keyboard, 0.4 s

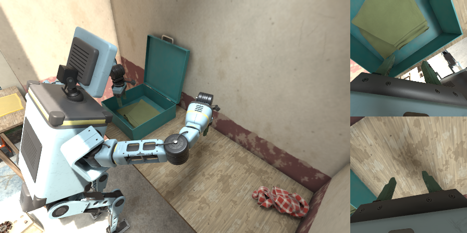R 158 749 735, 0 100 1, 56 1 -83, 70. L -320 718 948, -1 100 0, -11 0 -99, 71. Base. Camera 924, 1 66 75, 100 -2 0

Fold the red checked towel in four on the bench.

B 9 -35 -1.0
